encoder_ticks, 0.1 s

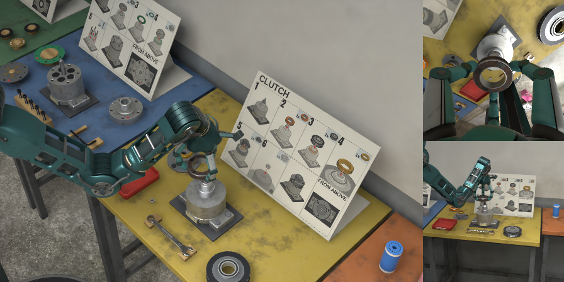R joints 0 36 101 30 -106 148, 561 50 1006, 0 0 -100, -66 -75 0, 69, tips 0 -42 152, 35 20 152, -39 22 152. Torso joints 690. Camera 443 -976 2177, 10 69 -72, 99 -14 0
2053,2457,3200,2393,845,3731,69,0,-42,152,35,20,152,-39,22,152,690

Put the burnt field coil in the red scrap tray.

2001,2395,3334,2379,807,3778,54,0,-20,145,8,5,141,-10,7,142,690
